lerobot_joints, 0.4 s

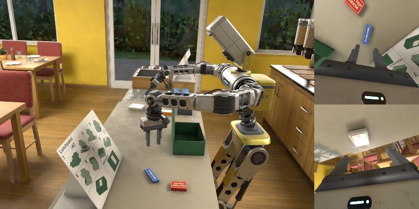R joints 57 76 -59 88 63 -56 33, 536 -507 168, 57 -17 -80, 28 96 0, 110. L joints 102 53 -107 84 98 -83 -36, 501 322 185, 0 0 -100, 92 40 0, 40. Torso joints 416. Base. Camera 511 1403 762, -2 -94 -34, -100 1 3
{"right_j1.pos": 56.6, "right_j2.pos": 75.8, "right_j3.pos": -59.2, "right_j4.pos": 88.5, "right_j5.pos": 63.2, "right_j6.pos": -55.9, "right_j7.pos": 32.8, "right_grip.pos": 100, "left_j1.pos": 101.8, "left_j2.pos": 52.6, "left_j3.pos": -106.9, "left_j4.pos": 84.1, "left_j5.pos": 97.8, "left_j6.pos": -83.3, "left_j7.pos": -36.4, "left_grip.pos": 37, "t1.pos": 415.9, "forward.pos": 0.0, "left.pos": 0.0, "turn_left.pos": 0.0}

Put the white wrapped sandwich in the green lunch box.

{"right_j1.pos": 60.0, "right_j2.pos": 66.8, "right_j3.pos": -57.2, "right_j4.pos": 68.8, "right_j5.pos": 63.3, "right_j6.pos": -50.7, "right_j7.pos": 21.8, "right_grip.pos": 100, "left_j1.pos": 101.8, "left_j2.pos": 52.7, "left_j3.pos": -106.9, "left_j4.pos": 84.2, "left_j5.pos": 97.8, "left_j6.pos": -83.3, "left_j7.pos": -36.3, "left_grip.pos": 37, "t1.pos": 415.9, "forward.pos": -0.1, "left.pos": 0.0, "turn_left.pos": 0.0}
